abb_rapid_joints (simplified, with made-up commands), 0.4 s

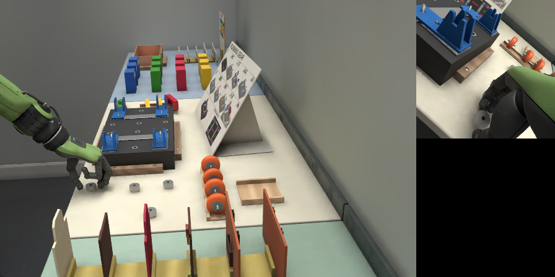R joints -43 55 77 -19 90, 205 -587 19, 0 0 -100, 70 -71 0, 34, tips 15 22 124, 23 71 125, 6 72 125, -10 40 66. Torso joints 836. Base. Camera -508 -1368 566, 79 48 -39, 51 -86 -3
MoveAbsJ [-43.0,55.2,77.2,-18.6,89.9], v10, fine, tool0;
g_MoveTo 34.1;
Set_thumb [15.2,22.1,124.0];
Set_index [23.4,70.9,125.2];
Set_middle [6.2,71.5,124.7];
Set_ring [-10.0,40.2,66.2];
Set_torso [835.9];
Set_base [0.0,0.0,0.0];

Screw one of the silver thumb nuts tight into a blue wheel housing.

MoveAbsJ [-42.2,54.5,76.5,-18.4,89.0], v10, fine, tool0;
g_MoveTo 29.5;
Set_thumb [15.2,25.0,124.0];
Set_index [23.5,66.9,125.2];
Set_middle [6.2,68.5,124.7];
Set_ring [-9.8,40.2,65.7];
